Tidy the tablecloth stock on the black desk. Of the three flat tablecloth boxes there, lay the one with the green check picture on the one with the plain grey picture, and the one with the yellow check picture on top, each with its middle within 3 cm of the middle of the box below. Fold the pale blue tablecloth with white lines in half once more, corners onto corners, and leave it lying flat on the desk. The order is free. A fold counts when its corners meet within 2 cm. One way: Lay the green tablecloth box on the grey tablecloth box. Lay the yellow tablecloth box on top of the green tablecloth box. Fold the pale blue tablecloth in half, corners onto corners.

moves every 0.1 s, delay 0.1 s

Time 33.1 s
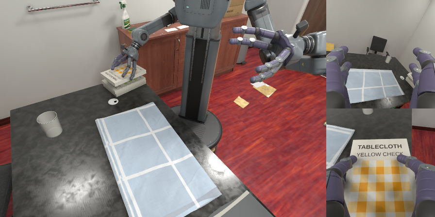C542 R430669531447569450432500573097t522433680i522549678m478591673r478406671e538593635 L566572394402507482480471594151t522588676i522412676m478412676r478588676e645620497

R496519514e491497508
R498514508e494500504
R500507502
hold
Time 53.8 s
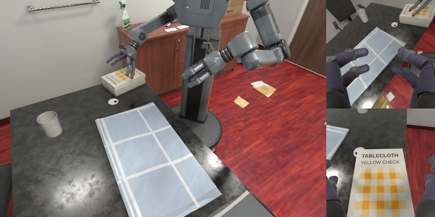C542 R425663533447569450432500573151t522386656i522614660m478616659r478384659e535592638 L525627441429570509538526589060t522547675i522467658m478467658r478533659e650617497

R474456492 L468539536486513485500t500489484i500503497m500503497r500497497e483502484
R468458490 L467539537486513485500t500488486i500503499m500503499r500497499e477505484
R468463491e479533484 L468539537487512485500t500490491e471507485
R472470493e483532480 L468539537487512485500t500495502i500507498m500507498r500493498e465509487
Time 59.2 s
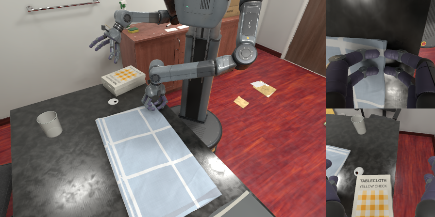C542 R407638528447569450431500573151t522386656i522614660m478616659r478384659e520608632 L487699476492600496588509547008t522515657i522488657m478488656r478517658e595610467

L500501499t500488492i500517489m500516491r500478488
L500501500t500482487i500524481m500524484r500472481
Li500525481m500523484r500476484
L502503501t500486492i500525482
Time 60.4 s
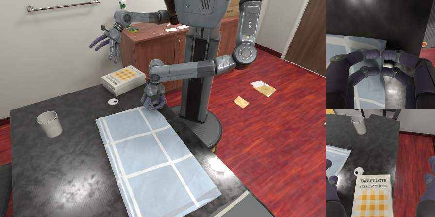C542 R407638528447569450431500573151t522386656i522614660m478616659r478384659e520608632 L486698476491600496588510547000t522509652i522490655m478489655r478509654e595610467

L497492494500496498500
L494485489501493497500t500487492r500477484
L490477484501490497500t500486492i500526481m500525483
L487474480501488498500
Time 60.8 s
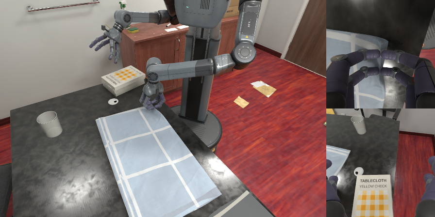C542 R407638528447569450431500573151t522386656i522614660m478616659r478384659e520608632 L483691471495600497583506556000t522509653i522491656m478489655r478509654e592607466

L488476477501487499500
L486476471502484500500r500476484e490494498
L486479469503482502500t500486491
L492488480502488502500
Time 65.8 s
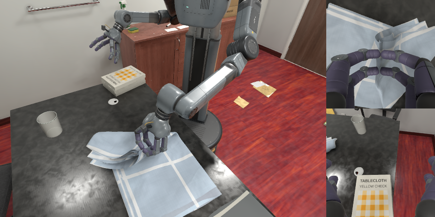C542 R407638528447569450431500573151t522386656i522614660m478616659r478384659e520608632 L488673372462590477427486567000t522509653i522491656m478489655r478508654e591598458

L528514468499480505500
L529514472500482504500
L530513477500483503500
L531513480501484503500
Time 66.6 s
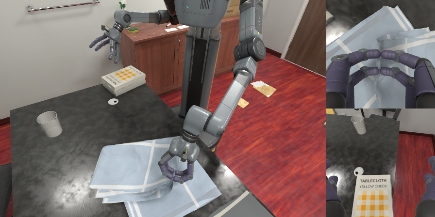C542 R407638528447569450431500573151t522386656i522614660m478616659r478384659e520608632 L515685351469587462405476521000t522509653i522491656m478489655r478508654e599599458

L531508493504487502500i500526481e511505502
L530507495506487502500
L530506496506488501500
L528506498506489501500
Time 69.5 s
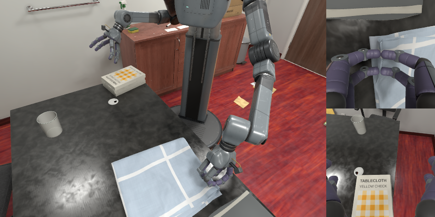C542 R407638528447569450431500573151t522386656i522614660m478616659r478384659e520608632 L552693354479594475412470463000t522509654i522491656m478489655r478508654e615602460

L500498501502499496500t500509502i500491499m500492500r500510501
L502498500502499495500t500510502i500488500m500490500r500511501
L505498500503499495500t500509503i500488502m500489502r500512502
L506497499504499495500t500503501i500495501m500495501r500505501
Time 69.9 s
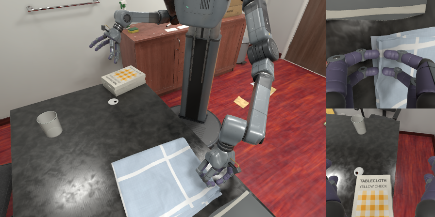C542 R407638528447569450431500573151t522386656i522614660m478616659r478384659e520608632 L553693354485596478411477460016t522518655i522483655m478482655r478517655e612600458

L507499499504499496500
L506500499503500496500m500501500r500499500
L507503500503500496500
L505504500502499497500
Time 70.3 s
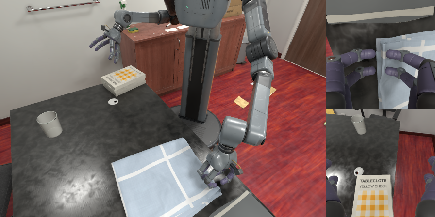C542 R407638528447569450431500573151t522386656i522614660m478616659r478384659e520608632 L556693354491598483410485459021t522520656i522480656m478480656r478520656e608596455

L504507500502500498500
L502507500
L501507500
L501506501
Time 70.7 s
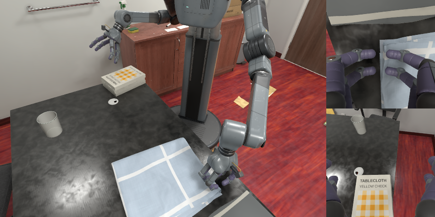C542 R407638528447569450431500573151t522386656i522614660m478616659r478384659e520608632 L557695354494599486410488458021t522520656i522480656m478480656r478520656e604595454

L501505501
hold
L500503500
Lr500501502
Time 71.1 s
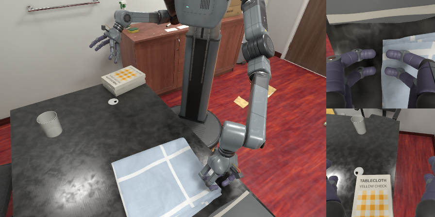C542 R407638528447569450431500573151t522386656i522614660m478616659r478384659e520608632 L558697355494599486410488458020t522520656i522480656m478480656r478519655e604595455

hold
L500499500t500505500i500496500m500495500r500506502
L500494500499500500500t500513500i500487500m500487500r500517501
L501486500498500501500t500516507i500481512m500481512r500528513
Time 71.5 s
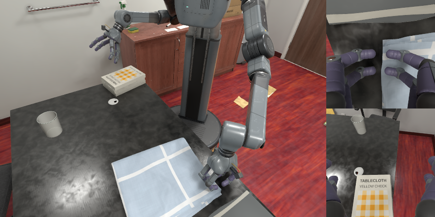C542 R407638528447569450431500573151t522386656i522614660m478616659r478384659e520608632 L557696355494599485410488458025t522522656i522478656m478478656r478521656e606596455

L502475501497499502500t500515512r500528514e527510507
L504465502496500503500i500490509m500490509r500511509
L509463507494501505500r500498502e547506511
L512466512493502508500r500493499e556503515
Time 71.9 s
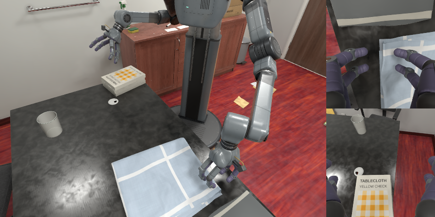C542 R407638528447569450431500573151t522386656i522614660m478616659r478384659e520608632 L558684355490597479410482459061t522540668i522460667m478460667r478548669e622599459

L516469517492503510500t500501500r500495499
L520467521491503511500
L522465523490503512500
L520467522491503512500r500499500
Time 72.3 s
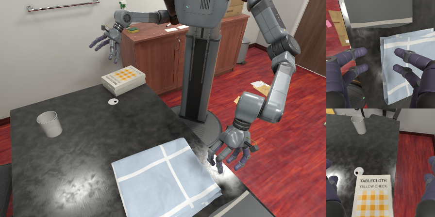C542 R407638528447569450431500573151t522386656i522614660m478616659r478384659e520608632 L565670363476591466413465466062t522541668i522460668m478459668r478542668e648599471

L517472518492503510500
L512479513494502508500
L508487508497502505500
L504494503499501503500
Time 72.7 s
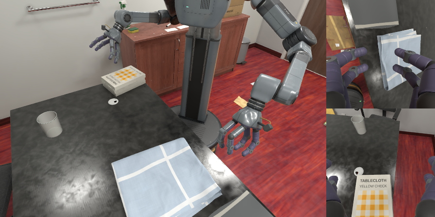C542 R407638528447569450431500573151t522386656i522614660m478616659r478384659e520608632 L571658370464583457417450474062t522541668i522459668m478459668r478541668e663594480

hold
L500500500500500500500
hold
hold
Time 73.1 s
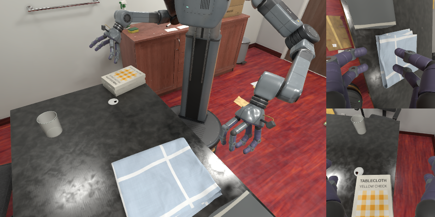C542 R407638528447569450431500573151t522386656i522614660m478616659r478384659e520608632 L572657370462582457418449475062t522541668i522459668m478459668r478541668e664593481

hold
hold
hold
L500500500
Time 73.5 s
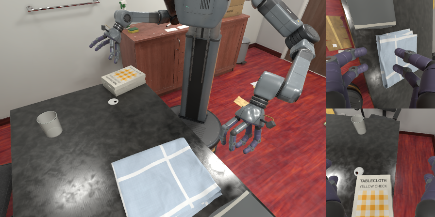C542 R407638528447569450431500573151t522386656i522614660m478616659r478384659e520608632 L572657370462582457418449475062t522541668i522459668m478459668r478541668e664593481

hold
hold
hold
hold
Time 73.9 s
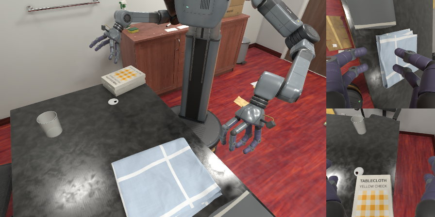C542 R407638528447569450431500573151t522386656i522614660m478616659r478384659e520608632 L572657370462582457418449475062t522541668i522459668m478459668r478541668e664593481

done
